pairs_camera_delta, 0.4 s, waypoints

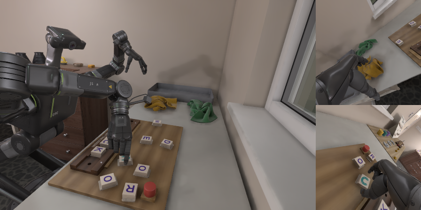R -113 170 576, -7 94 34, 23 35 -91, 36, tips 15 12 124, 15 82 126, 6 44 74, -10 40 65, -22 39 60. L -143 -210 1045, -6 94 34, -98 -12 16, 96, tips 15 12 123, 21 -106 124, 4 -106 125, -13 -107 122, -28 -104 102. Base. Camera 412, 6 -94 -34

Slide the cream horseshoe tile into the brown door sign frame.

R: position x=-1 y=+6 z=+2 rotation rx=+0.0 ry=+0.2 rz=-0.2 grip=-5 thumb thumb_x=+0 thumb_y=+6 thumb_z=+0 index index_x=+1 index_y=-5 index_z=+0 middle middle_x=+0 middle_y=+0 middle_z=+0 ring ring_x=+0 ring_y=+0 ring_z=+1 little little_x=+0 little_y=+0 little_z=+0 | L: position x=+0 y=+0 z=+0 rotation rx=+0.0 ry=+0.0 rz=-0.1 | base forward=+1 left=+0 turn_left=+0.0
